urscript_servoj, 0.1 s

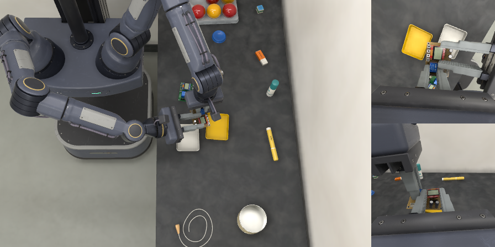R joints -32 78 33 66 50 27 71, 351 431 919, -24 94 -25, 97 25 -3, 27. L joints 54 0 20 107 -19 63 168, 309 442 919, -1 -1 -100, 25 -97 1, 14. Torso joints 417. Camera 833 345 2182, -35 3 -94, 1 100 3
servoj([-0.5581, 1.3615, 0.5822, 1.1543, 0.8710, 0.4711, 1.2441]) # right
rq_move(193) # right
servoj([0.9414, 0.0005, 0.3529, 1.8667, -0.3231, 1.1028, 2.9293]) # left
rq_move(222) # left
set_torso([0.417])

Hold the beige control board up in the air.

servoj([-0.5662, 1.3465, 0.5719, 1.1533, 0.8691, 0.4780, 1.2648]) # right
rq_move(226) # right
servoj([0.9506, -0.0221, 0.3426, 1.8948, -0.3062, 1.0510, 2.9149]) # left
rq_move(255) # left
